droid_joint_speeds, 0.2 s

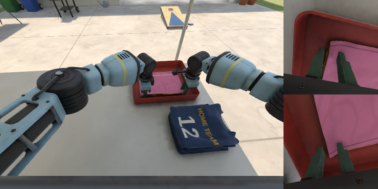R joints 104 31 -89 66 81 -77 -60, 635 -246 38, 7 1 -100, 99 9 8, 25. L joints 108 -4 -98 47 85 -76 -33, 615 -16 39, 8 0 -100, 99 9 8, 25. Torso joints 409. Base. Head 0 50. Camera 189 0 531, 64 0 -77, 0 -100 0

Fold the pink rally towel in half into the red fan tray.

[0.01, -0.01, -0.01, -0.01, 0.04, -0.11, 0.00, 0.77, -0.01, -0.02, 0.02, -0.04, 0.05, -0.09, -0.03, 0.77, 0.000, 0.000, 0.000, 0.00, 0.00, 0.00]
